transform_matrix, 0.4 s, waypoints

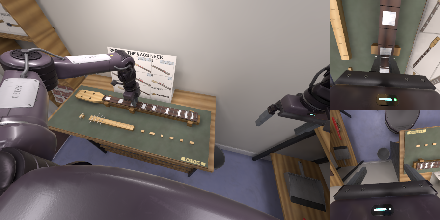R 420 -292 304, 0 0 -100, 0 100 0, 110. L 541 325 80, -1 0 -100, 100 2 -1, 23. Base. Head 16 54. Camera 126 20 679, 56 16 -82, 27 -96 0
right matrix: -1.000 0.000 -0.002 0.420 0.000 1.000 0.000 -0.292 0.002 0.000 -1.000 0.304; gripper: 0.110
left matrix: -0.015 1.000 -0.006 0.541 1.000 0.015 0.000 0.325 0.000 -0.006 -1.000 0.080; gripper: 0.023
base: 0.000 0.000 0.000
head: 0.272 0.950

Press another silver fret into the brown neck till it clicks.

right matrix: -1.000 0.000 -0.002 0.420 0.000 1.000 0.001 -0.292 0.002 0.001 -1.000 0.304
left matrix: -0.016 1.000 -0.004 0.542 1.000 0.016 0.000 0.324 0.000 -0.004 -1.000 0.076; gripper: 0.020
